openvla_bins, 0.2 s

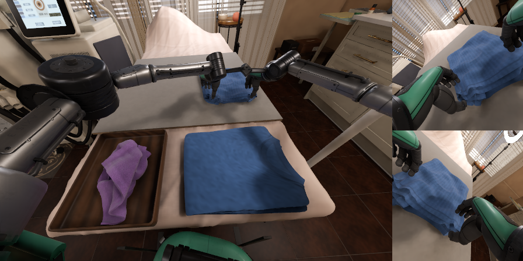R 253 -187 615, 5 51 86, -6 -85 52, 50, tips 15 15 124, 21 79 125, 4 79 125, -12 80 121, -28 81 110. L 77 -186 619, 3 51 86, 6 86 -51, 50, tips 15 -15 124, 21 -79 125, 4 -79 125, -12 -79 121, -28 -82 109. Base. Head 12 35. Camera 1188, -5 -66 -75

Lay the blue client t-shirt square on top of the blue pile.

129 129 130 128 128 128 131 128 128 128 128 128 128 128 128 128 128 128 128 128 128 128 129 129 130 128 128 128 132 128 128 128 128 128 128 128 128 128 128 128 128 128 128 128 128 128 128 128 128
